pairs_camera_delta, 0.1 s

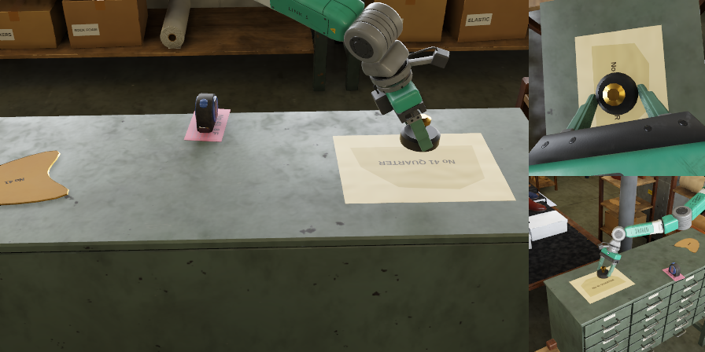R 278 -82 1209, 45 67 58, 15 58 -80, 71. Base. Camera 728, -1 -81 -59

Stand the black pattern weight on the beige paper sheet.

position x=+1 y=-2 z=-1 rotation rx=+0.0 ry=+0.1 rz=-0.1 grip=-12
